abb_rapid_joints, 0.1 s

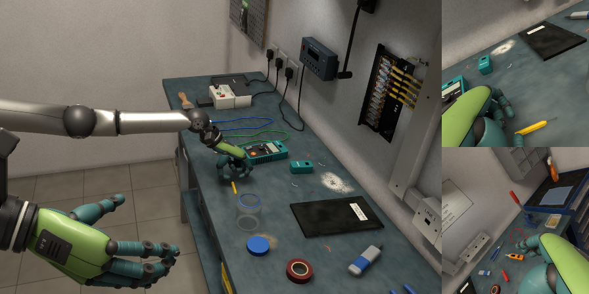R joints 61 62 -30 134 47 -88 135, 525 -249 393, 70 59 -40, 57 -80 -17, 96, tips 15 -12 123, 21 106 124, 4 106 125, -13 107 122, -28 104 102. L joints 62 25 -42 38 60 -51 5, 780 296 19, 2 -28 -96, -100 -4 -1, 15, tips 17 -26 107, 17 -68 108, 6 -44 74, -10 -40 66, -22 -39 60. Camera 554 -650 784, 16 82 -55, 99 -17 3
T_ROB_R: MoveAbsJ [60.7,62.4,-29.8,134.3,46.6,-88.5,135.4], vmax, fine, tool0;
T_ROB_R: g_MoveTo 96.0;
T_ROB_R: Set_thumb [14.9,-12.0,123.1];
T_ROB_R: Set_index [21.1,105.6,124.2];
T_ROB_R: Set_middle [3.9,106.3,125.3];
T_ROB_R: Set_ring [-12.6,106.7,121.6];
T_ROB_R: Set_little [-28.2,104.3,102.2];
T_ROB_L: MoveAbsJ [61.7,24.7,-41.6,37.9,60.5,-50.5,5.0], vmax, fine, tool0;
T_ROB_L: g_MoveTo 14.6;
T_ROB_L: Set_thumb [17.5,-26.0,106.6];
T_ROB_L: Set_index [17.2,-67.6,108.0];
T_ROB_L: Set_middle [6.2,-43.5,74.1];
T_ROB_L: Set_ring [-10.1,-40.1,65.7];
T_ROB_L: Set_little [-21.8,-38.8,59.5];

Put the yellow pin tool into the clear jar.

T_ROB_L: MoveAbsJ [61.8,24.4,-41.1,36.8,61.4,-50.4,3.0], vmax, fine, tool0;
T_ROB_L: g_MoveTo 12.7;
T_ROB_L: Set_thumb [17.5,-28.0,106.1];
T_ROB_L: Set_index [17.7,-65.6,107.5];
T_ROB_L: Set_middle [6.1,-43.1,74.1];
T_ROB_L: Set_ring [-10.2,-40.0,65.7];
T_ROB_L: Set_little [-21.5,-38.8,59.5];
